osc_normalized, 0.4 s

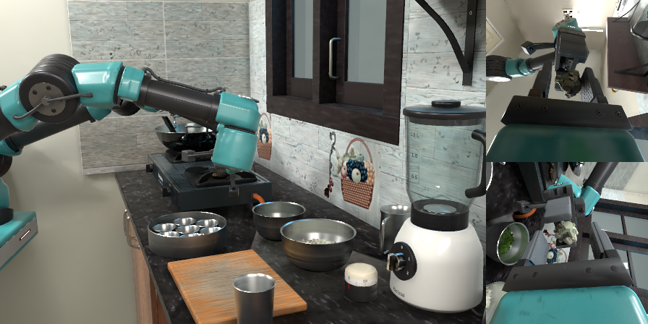R 765 -140 245, 0 98 -19, -26 18 95, 71. L 764 -117 233, 1 -98 19, 96 6 26, 48. Camera 725 -1323 465, 6 98 -20, 100 -6 -2

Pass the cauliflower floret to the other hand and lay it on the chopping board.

[0.005, 0.144, -0.030, 0.000, 0.000, 0.000, -0.38, 0.000, 0.000, 0.000, 0.000, 0.000, 0.000, -0.02]
